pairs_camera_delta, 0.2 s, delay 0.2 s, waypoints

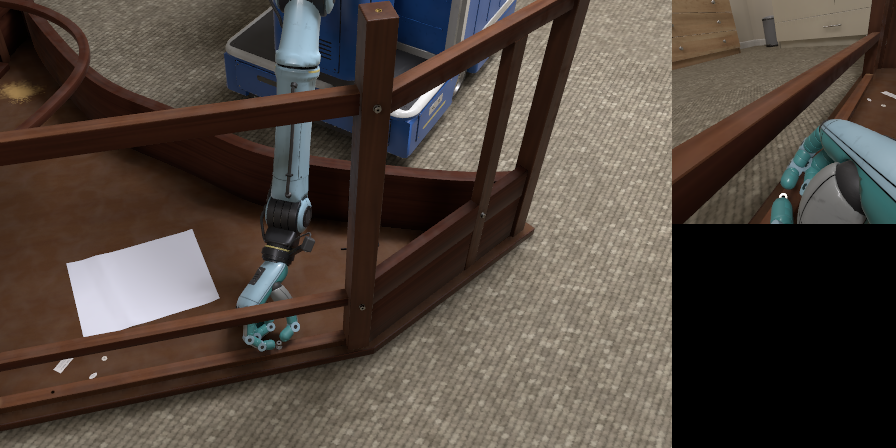R -111 236 1482, 34 93 18, -84 38 -40, 4, tips 20 40 128, 21 71 130, 8 52 81, -12 49 71, -26 47 65. Camera 1287, 2 -69 -72

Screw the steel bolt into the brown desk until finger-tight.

position x=+0 y=-1 z=+1 rotation rx=+0.8 ry=-16.9 rz=-18.4 grip=-1 thumb thumb_x=+0 thumb_y=+0 thumb_z=+0 index index_x=+0 index_y=+0 index_z=+0 middle middle_x=-1 middle_y=+0 middle_z=+6 ring ring_x=+0 ring_y=-1 ring_z=+6 little little_x=+1 little_y=-1 little_z=+6
